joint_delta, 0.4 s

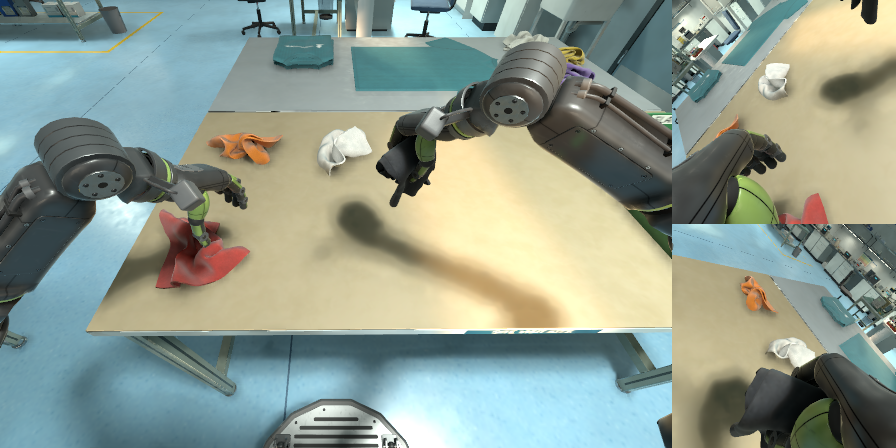R joints 78 46 -61 113 68 -77 32, 501 -124 1009, 6 4 -100, 86 51 7, 24, tips 15 27 124, 21 66 125, 4 66 125, -13 67 121, -28 69 109. L joints 45 51 -29 130 61 -93 30, 422 199 958, -1 0 -100, -91 41 1, 80, tips 15 1 124, 20 -94 125, 4 -94 125, -13 -95 122, -27 -95 107. Torso joints 369. Base. Head 0 50. Camera 99 1 1334, 64 0 -77, 0 -100 0

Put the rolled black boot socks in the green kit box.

R500500500499500500500499t500501501i500500500m500500500r500499500l500500500 L500500500500500500500499t500499500i500500500m500500500r500500500l500499500 B501489500 E500500
